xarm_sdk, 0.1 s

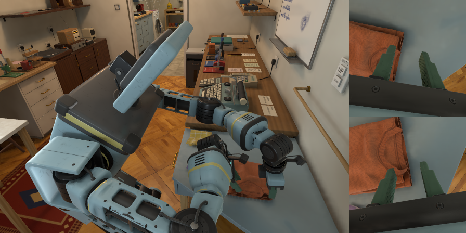R 537 -28 828, 53 5 -85, 0 -100 -5, 40. L 653 -34 827, 14 5 -99, -1 -100 -5, 40. Base. Camera 423 -556 1459, -18 82 -55, 98 19 -4
right.set_servo_cartesian([536.6, -27.8, 828.1, -176.6, -32.0, -1.6])
right.set_gripper_position(307)
left.set_servo_cartesian([652.9, -33.9, 826.6, -177.2, -8.1, -0.7])
left.set_gripper_position(307)
base.move(0.0, 0.0, 0.0)

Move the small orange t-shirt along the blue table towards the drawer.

right.set_servo_cartesian([536.5, -29.1, 832.0, -177.5, -32.0, -1.1])
left.set_servo_cartesian([653.0, -35.6, 830.2, -177.8, -8.1, -0.6])
base.move(0.0, 0.2, 0.0)
